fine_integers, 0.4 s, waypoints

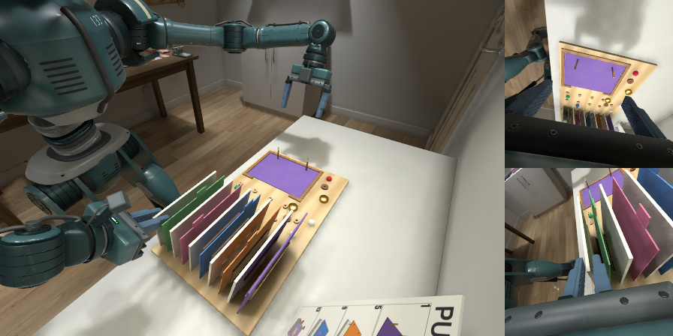R 359 -158 136, 10 83 -55, 94 -27 -23, 14. L 544 317 192, -11 -36 -92, 96 -28 -1, 110. Base. Camera 664 -380 522, -30 72 -63, 93 37 -2
35865,-15802,13590,-18932,-12537,-7842,1371,54446,31738,19222,22960,17311,-4589,11000,0,0,0

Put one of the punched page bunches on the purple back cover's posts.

35933,-15314,13248,-18949,-12531,-7865,1371,54436,31741,19215,22957,17309,-4592,11000,-14,3,-1
